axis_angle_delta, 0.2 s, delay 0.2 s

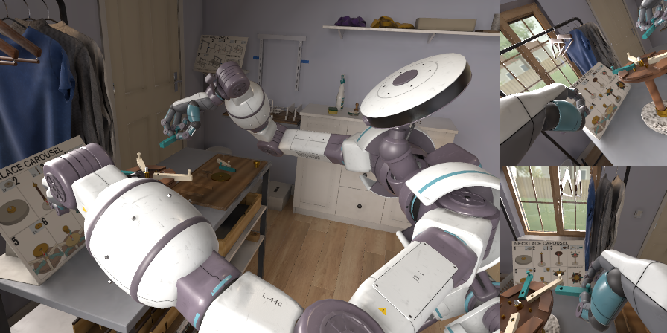R 765 -196 1123, 28 39 -88, 84 -55 3, 0, tips 25 44 132, 29 72 135, 9 56 78. L 912 201 1064, 24 -23 -94, -66 67 -33, 0, tips 45 -96 117, 40 -136 150, 7 -49 81. Base. Camera 539 864 1469, 0 -93 -37, -100 -1 4

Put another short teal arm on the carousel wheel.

right position: 0.2 8.6 -1.2; rotation: -0.25 0.06 -0.97 4.7; gripper: 0.0; thumb: 0.2 1.2 -0.5; index: 0.1 -1.2 -0.7; middle: 0.0 0.0 0.0
left position: 0.0 0.0 0.0; rotation: -0.69 -0.73 -0.01 0.1; thumb: 0.0 0.0 0.0; index: 0.0 0.0 0.0; middle: 0.0 0.0 0.0
base: 0.0 0.0 0.0
